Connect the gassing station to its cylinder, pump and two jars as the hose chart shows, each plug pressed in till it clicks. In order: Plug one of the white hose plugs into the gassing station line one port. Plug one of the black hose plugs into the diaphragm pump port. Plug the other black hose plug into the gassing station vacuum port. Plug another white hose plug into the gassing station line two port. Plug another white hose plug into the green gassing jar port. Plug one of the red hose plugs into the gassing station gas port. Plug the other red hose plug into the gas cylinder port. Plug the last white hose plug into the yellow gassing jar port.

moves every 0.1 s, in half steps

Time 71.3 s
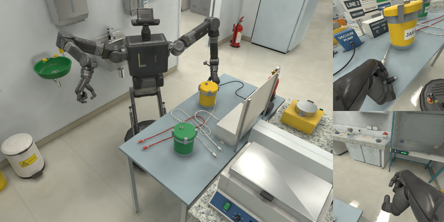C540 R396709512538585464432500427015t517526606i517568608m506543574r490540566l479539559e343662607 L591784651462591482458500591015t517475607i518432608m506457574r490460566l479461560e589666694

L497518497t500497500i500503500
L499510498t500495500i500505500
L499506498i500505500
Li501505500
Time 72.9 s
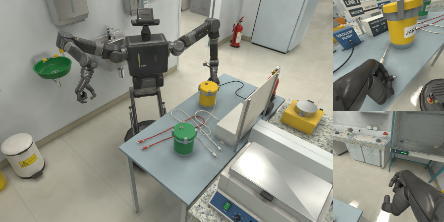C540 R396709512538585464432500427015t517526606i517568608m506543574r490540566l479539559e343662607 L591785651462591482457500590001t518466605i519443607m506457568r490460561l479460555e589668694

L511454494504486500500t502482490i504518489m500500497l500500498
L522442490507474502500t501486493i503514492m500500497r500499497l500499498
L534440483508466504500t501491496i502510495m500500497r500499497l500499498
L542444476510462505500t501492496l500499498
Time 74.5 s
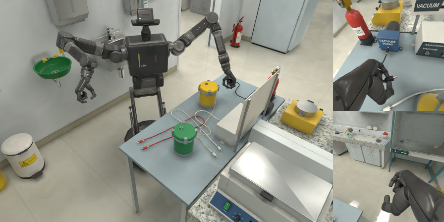C540 R396709512538585464432500427015t517526606i517568608m506543574r490540566l479539559e343662607 L618760616469589466405471512002t518466606i520443608m506455563r490457556l478458551e586659692

L512502429503462509500t502483490i503517488
L508508429502460510500t503481489i502519487
L504510430502460510500t504480488i503520486
L500514430502462512500
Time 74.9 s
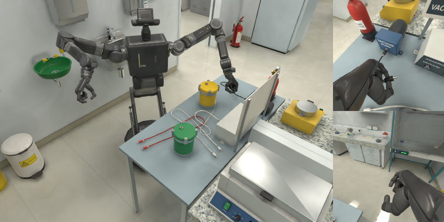C540 R396709512538585464432500427015t517526606i517568608m506543574r490540566l479539559e343662607 L620761602472587459408464485001t517466605i519443607m506455563r490457556l478458551e594669685

L495518429500462511500
L491522429500462511500
L489524429498460511500
L484528429498460511500t503484491i503516490r500500499
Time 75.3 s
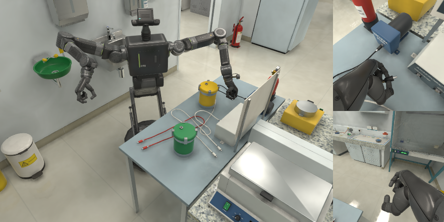C540 R396709512538585464432500427015t517526606i517568608m506543574r490540566l479539559e343662607 L619766588477584451419456461001t517465606i519443607m506455563r490457556l478458551e602683675

L481532432497462510500t503488494i502512493m500500499
L478534436497464510500t502492496i501509495
L479534442495464508500
L482532451495468508500
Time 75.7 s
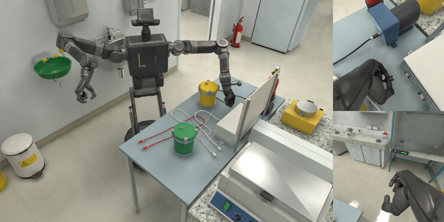C540 R396709511538585464432500427015t517526606i517568608m506543574r490540566l479539559e343662607 L615773575485582444434450444002t518466606i518442608m506455562r490457555l478458551e605698664

L488526462496476506500m500500501
L498520473497484503500
L502514482499490503500
L504506492
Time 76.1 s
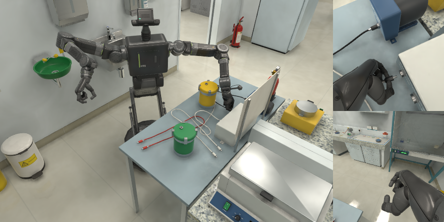C540 R396709511538585464432500427015t517526606i517568608m506543574r490540566l479539559e343662607 L615777570489580442442447438002t518466606i518442608m506455563r490457555l478458551e605705658

L501500497
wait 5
L499498498
hold
hold
L499500498499498498500
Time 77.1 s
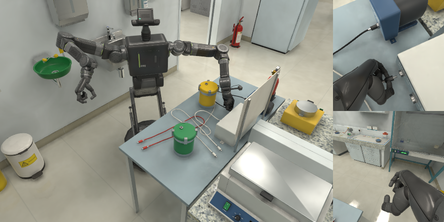C540 R396709511538585464432500427015t517526606i517568608m506543574r490540566l479539559e343662607 L615777570489580442442447438002t518466606i518442608m506455563r490457555l478458551e605706657

L501500497499496498500
L503500497497494499500
L505498496497494499500
L503498497499496498500
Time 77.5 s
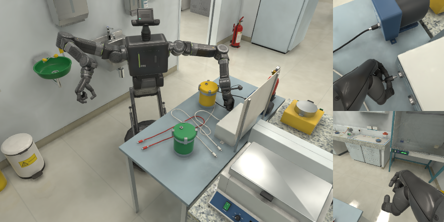C540 R396709511538585464432500427015t517526606i517568608m506543574r490540566l479539559e343662607 L616777569492580440444447437002t518466606i518442608m506455563r490457555l478458551e605706657

L504498494499498498500
L506498493
L508498493
L507498491501496502500
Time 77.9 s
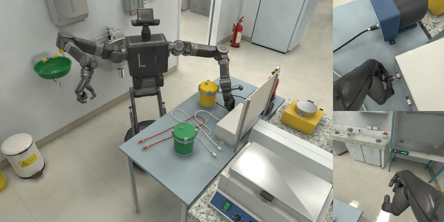C540 R396709511538585464432500427015t517526606i517568608m506543574r490540566l479539559e343662607 L617777568493580440444447436002t518466606i518442608m506455563r490457555l478458551e605707656

L507498489503494501500
Lt502491496i503511494
L504498494500496500500t502489495i503513492
L504498494t503486493i503516490
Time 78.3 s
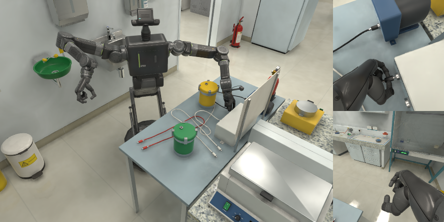C540 R396709512538585464432500427015t517526606i517568608m506543574r490540566l479539559e343662607 L617777568494580440447447434002t518466606i519442608m506455563r490457555l478458551e605709655

Lt503484492i502517489
Lt503482490i504518488
Lt504480489i505520487
hold
L504498494
L507498491500498500500
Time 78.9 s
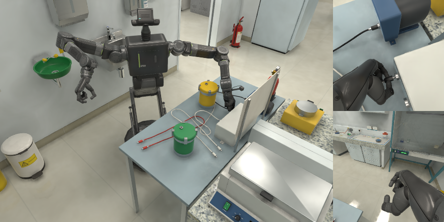C540 R396709512538585464432500427015t517526606i517568608m506543574r490540566l479539559e343662607 L617777567494580440447447434001t517465605i518443607m506455563r490457555l478458551e605709654

L512498487500494500500
L513498484500494500500
L516496486501492502500
L516496486501492502500
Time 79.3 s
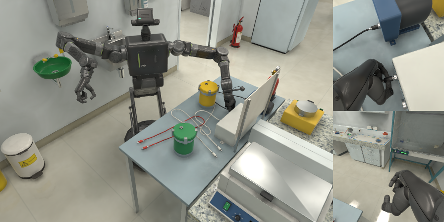C540 R395709512539585464432500427015t517526606i517568608m506543574r490540566l479539559e343662607 L619777567496581441450447431001t516465605i518443607m506455563r490457555l478458551e605710653

L515496484501492502500
L513496483503492503500
L511496483504490505500t505481488
L508496486504488505500
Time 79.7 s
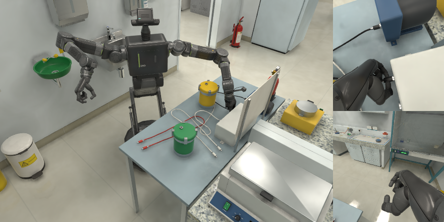C540 R395709512539585464432500427015t517526606i517568608m506543574r490540566l479539559e343662607 L619777566498582443455448427001t515465605i518443607m506455563r490457555l478458551e604712650

L508496486501490504500
L507496485503490503500
Lt506480488i505521486
L508496486501496502500
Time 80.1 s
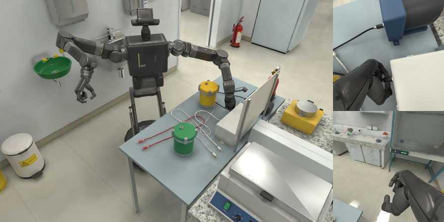C540 R395709512539585464432500427015t517526606i517568608m506543574r490540566l479539559e343662607 L619777565500583445462449423001t514464605i518442608m506455563r490457555l478458551e604713648

L508496486
hold
hold
L505496492497506499500
L502498495497514497500
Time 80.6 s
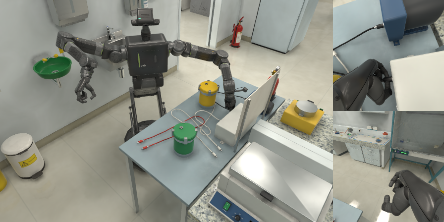C540 R395709512539585464432500427015t517526606i517568608m506543574r490540566l479539559e343662607 L619777566499583444461448424001t514464605i518442608m506455563r490457555l478458551e604713648

L500498500497518497500
L499498503497518497500
hold
Lt505480488r500500501
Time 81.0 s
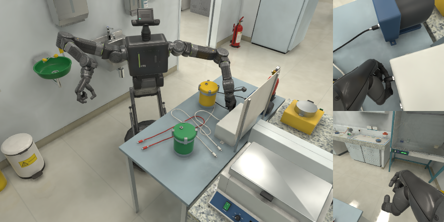C540 R396709512538585464432500427015t517526606i517568608m506543574r490540566l479539559e343662607 L619777566495582443453448429001t516465605i518442607m506455563r490457555l478458551e605711651

L500498496t504486494i503514491m500501502r500501502l500501501
L504498494t502499498i500501497m500502507r500502506l501502505
L504498494t502507502i499491500m500501507r500501506l500501505
Lt502508500i499490500m500500506r500501504l501501507
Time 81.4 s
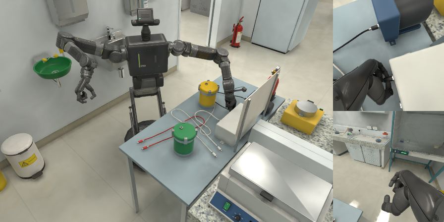C540 R395709512538585464432500427015t517526606i517568608m506543574r490540566l479539559e343662607 L619777566495582443452448429003t516466605i518439607m506457569r490459561l478460555e605711651

Lt502510501i499490501m500500503r500500502
Lt500505500i499496500m500500504r500500502l501501503
Lr500500502
Lt499499500i500501500r500500502
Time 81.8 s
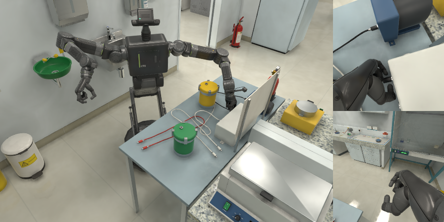C540 R396709511538585464432500427015t517526606i517568608m506543574r490540566l479539559e343662607 L620777565495582443452448429016t517475606i517431607m506457573r490459564l479461559e605711651

Li500501500m500500502
L500492506t500498500i500501500r500501502
L500476517t501495498i501505498m500499500r500501500l500500499
L502452527t501487496i502512495m500500497r500500498l500500498
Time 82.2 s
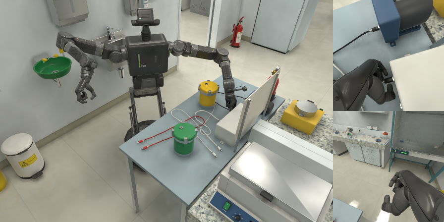C540 R396709511538585464432500427015t517526606i517568608m506543574r490540566l479539559e343662607 L620775567495582443452448429013t517473606i517433607m506457574r490460566l479461559e605710652

L500428530t502481492i503518491r500500497l501500497
L499410520t500503501i500499501m500500501r500500501l500500501
L498402501t499510504i498491505
L499404485l500500502
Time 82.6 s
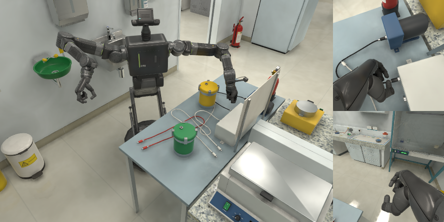C540 R396709512538585464432500427015t517526606i517568608m506543574r490540566l479539559e343662607 L620759571495582443452448429004t518467604i518439605m506456573r490460565l478461559e606703657

L499414475m500500501r500500501
L499428475t500501501
L498444477
L501462485e500496483
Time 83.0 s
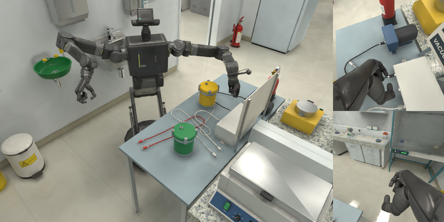C540 R396709511538585464432500427015t517526606i517568608m506543574r490540566l479539559e343662607 L620744566495582443452448429011t517472607i517434607m506457574r490460566l479461559e606704652

L499482492e500494496
Le500498500
hold
L500498500
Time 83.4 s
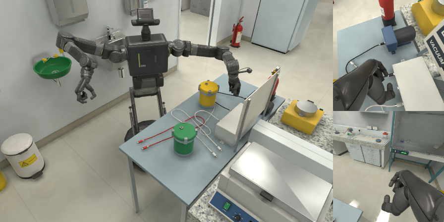C540 R396709511538585464432500427015t517526606i517568608m506543574r490540566l479539559e343662607 L620742566495582443452448429011t517472607i517434607m506457574r490460566l479461559e606704651

hold
B503495499
B510487498
B517477497
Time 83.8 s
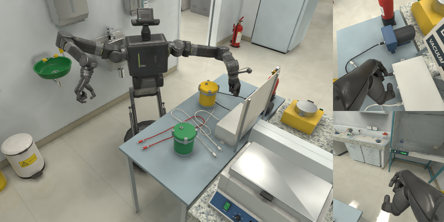C540 R395708511538585464432499427015t517526606i517568608m506543574r490540566l479539559e341662606 L619742564494582443452447430011t517472607i517434607m506457574r490460566l479461559e604704648

B524469496
B530460495
B534454494
B538449493
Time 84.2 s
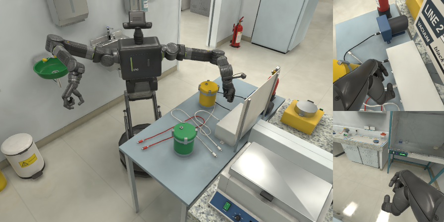C540 R379709496538585464431500428015t517526606i517568608m506543574r490540566l479539559e328662593 L604742547494582443451448430011t517472607i517434607m506457574r490460566l479461559e592704632

B540445493
B542443493
B542443493
B540446492
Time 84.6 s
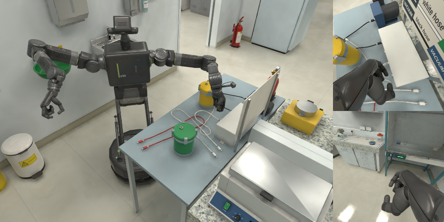C540 R358709477537585463429500429015t517526606i517568608m506543574r490540566l479539559e309662575 L583741523493582443450448431011t517472607i517434607m506457574r490460566l479461559e573704609

B538448493
B534454494
B529461495
B523469496
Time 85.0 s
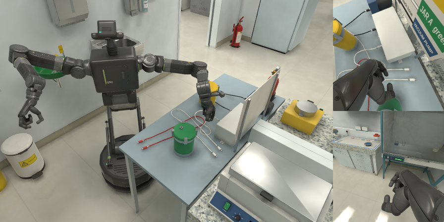C540 R338710461537585462428500430015t517526606i517568608m506543574r490540566l479539559e292662560 L565741503492582444448448432011t517472607i517434607m506457574r490460566l479461559e556704589

L505500507498500501500 B517478497
B510487498
hold
hold
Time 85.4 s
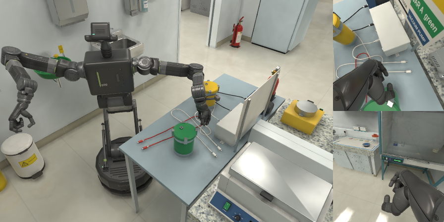C540 R332710456536585462428500431015t517526606i517568608m506543574r490540566l479539559e286662555 L559742496491582443448448432011t517472607i517434607m506457574r490460566l479461559e551704583

hold
hold
hold
hold
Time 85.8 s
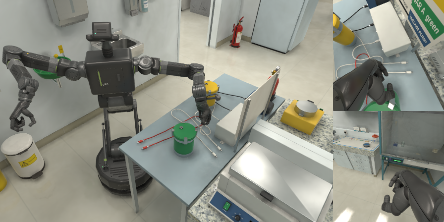C540 R333709456536585462428500431015t517526606i517568608m506543574r490540566l479539559e286662555 L560742497491582443448447433011t517472607i517434607m506457574r490460566l479461559e551704583

hold
hold
hold
L499504479504504499500
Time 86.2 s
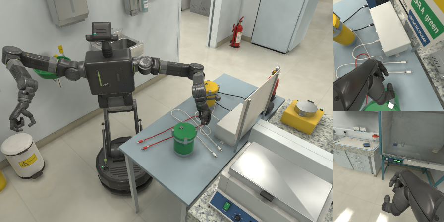C540 R333709456536585462428500431015t517526606i517568608m506543574r490540566l479539559e286662555 L559742497491582443448447433011t517472607i517434607m506457574r490460566l479461559e551704583

L500510455510510498500
L504522430518518498500
L513534419523522494500
L525548423525524493500
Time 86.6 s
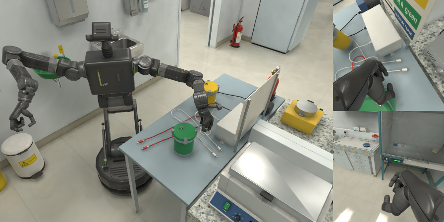C540 R333709456536585462428500431015t517526606i517568608m506543574r490540566l479539559e286662555 L560746485487588454440456433011t517472607i517434607m506457574r490460566l479461559e547710566

L538556437524526491500
L552560468524526489500
L561560497525528487500
L565558527522526485500
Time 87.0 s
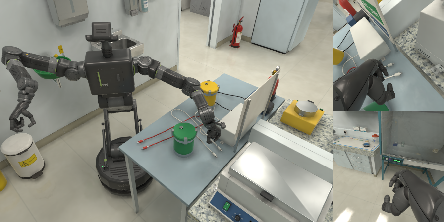C540 R332709456536585462428500431015t517526606i517568608m506543574r490540566l479539559e286662555 L570759478485595473426471439011t517472607i517434607m506457574r490460566l479461559e541712553

L563554545520526486500
L555548556519522487500
L541538553517518489500
L526534542512514491500
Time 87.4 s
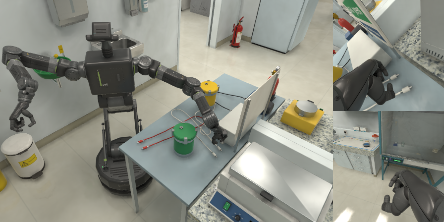C540 R333709456536585462428500431015t517526606i517568608m506543574r490540566l479539559e286662555 L581769488490599488415485449011t517472607i517434607m506457574r490460566l479461559e542714557

L514530527506510493500e510500520
L505520513503504497500
hold
L500498500
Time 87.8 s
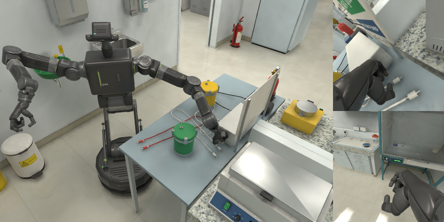C540 R333709456536585462428500431015t517526606i517568608m506543574r490540566l479539559e286662555 L583773492492599492413489452011t517472607i517434607m506457574r490460566l479461559e543715560

hold
hold
hold
L499508498
L501520497
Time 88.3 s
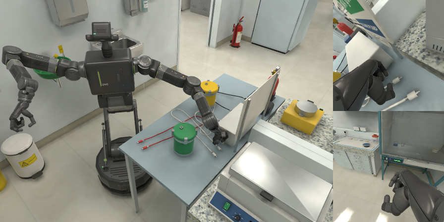C540 R333709456536585462428500431015t517526606i517568608m506543574r490540566l479539559e286662555 L583774492492599492413489452011t517472607i517434607m506457574r490460566l479461559e543715560

L500534496
L500538496
L500536496
L501530497
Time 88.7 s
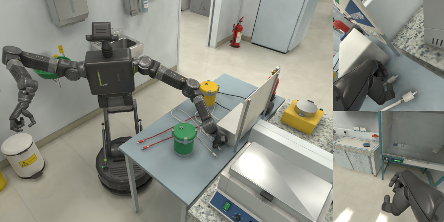C540 R333709456536585462428500431015t517526606i517568608m506543574r490540566l479539559e286662555 L583782491492599492413489452011t517472607i517434607m506457574r490460566l479461559e542718557

L500524500
L501518502t500497500i500502501
L501510502499500498500t500495500i500505501
L500506500
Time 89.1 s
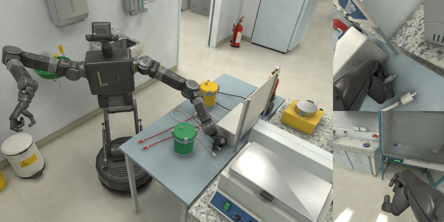C540 R333709456536585462428500431015t517526606i517568608m506543574r490540566l479539559e286662555 L584785491493599492413490452006t517468607i518437608m506457574r490460566l479461559e541719557

Li500505500
L497504499i500505500
Lt500504500i500503500
Lt501495496i501506497m500500499r500500499l500500499
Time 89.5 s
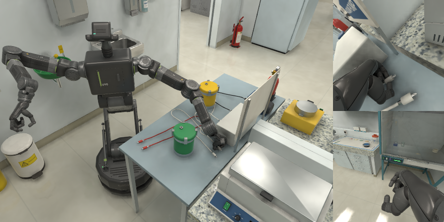C540 R332709456536585462428500431015t517526606i517568608m506543574r490540566l479539559e286662555 L584785491493599492413490452005t517469607i518441607m506457574r490460566l479461559e541720557

Lt502485491i503512492m500500497r500500497l501500497
Lt503478488i504517489
Lt502481490m500500497r500500497l501499497
Lt503481490i502518490m500500497r500500497l501499497
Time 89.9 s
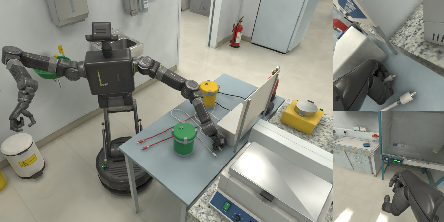C540 R332709456536585462428500431015t517526606i517568608m506543574r490540566l479539559e286662555 L584785490493599492413490452001t517465605i519442606m506456571r490460562l479461556e541720557

Li503519489m500500497
Lm500500497r500500497l500500498
Lt503481489i504519488m500500497l500500498
L496490501m500500497r500499497l500500498
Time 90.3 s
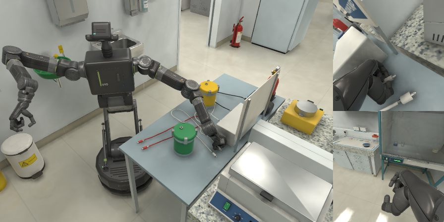C540 R332709456536585462428500431015t517526606i517568608m506543574r490540566l479539559e286662555 L584785491493599492413490452001t517465605i519442607m506456567r490460559l479460553e541720557

L494470500
L482444504500496500500i504519487m500500497l500499499
L462424514498492501500
L444420527498490501500m500499498r499499499l500499499
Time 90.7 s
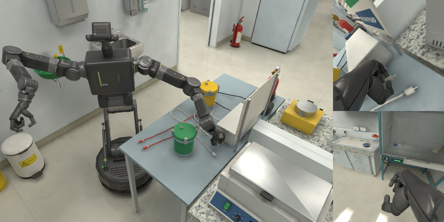C540 R333709456536585462428500431015t517526606i517568608m506543574r490540566l479539559e286662555 L578774492493599491415489449001t517465605i518442607m506456563r490459557l478459552e543717560

L432424540498488501500
L428436554498488501500
L430446571498486501500r500498499l500499499e524470566
L442460585498486501500e524462576
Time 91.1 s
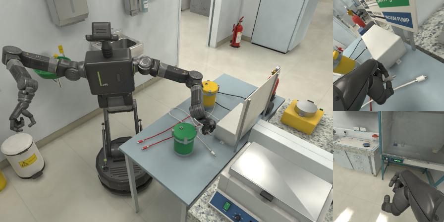C540 R333709456536585462428500431015t517526606i517568608m506543574r490540566l479539559e286662555 L565762503495599488419489442001t517465605i518442607m506455563r490457556l478458551e548711571

L456478600499486503500
L477500606499486503500
L502520608499484503500
L523538598499486503500
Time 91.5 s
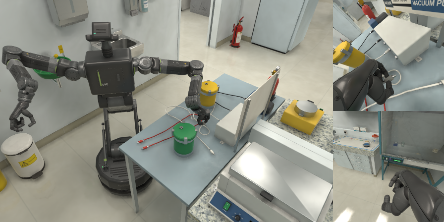C540 R332709456536585462428500431015t517526606i517568608m506543574r490540566l479539559e286662555 L562763524496599485426487434001t518465605i518442607m506455563r490457556l478458550e551702589

L543550587499486503500
L551552564498488501500
L555550544500490500500
L549542522500492500500
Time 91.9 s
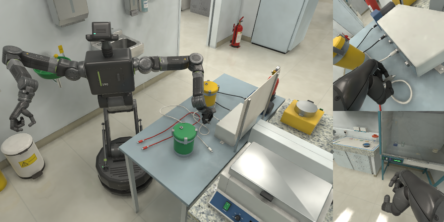C540 R333709457536585462428500431015t517526606i517568608m506543574r490540566l479539559e286662555 L572773536497599484431486429001t518465605i518442607m506455563r490457556l478458550e551695598

L538534505
L524520495500498500500
L511508496
hold
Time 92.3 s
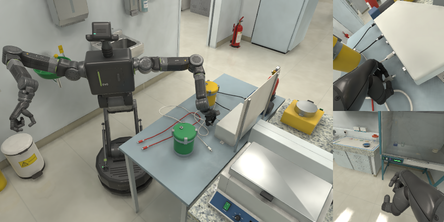C540 R333709456536585462428500431015t517526606i517568608m506543574r490540566l479539559e286662555 L576777536497599484432486428001t517465605i518442607m506455563r490457556l478458550e551697597

hold
hold
hold
L505498492
L510498488500498500500
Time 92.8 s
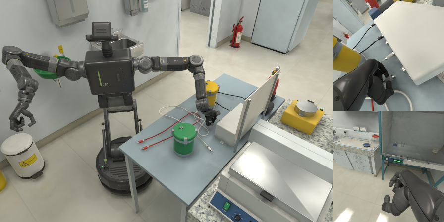C540 R333709456536585462428500431015t517526606i517568608m506543574r490540566l479539559e286662555 L577777535497599484432486428001t517465605i518442607m506455563r490457556l478458550e551697597

L515498484
L515498484
L513498484
L510498486
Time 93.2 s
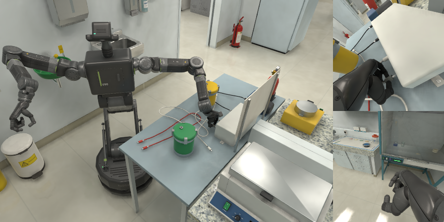C540 R333709456536585462428500431015t517526606i517568608m506543574r490540566l479539559e286662555 L580777532497599484433486427001t517465605i518442607m506455563r490457556l478458550e551700594

L509498490
L509498490
L507498491500496500500
L507498489500492500500
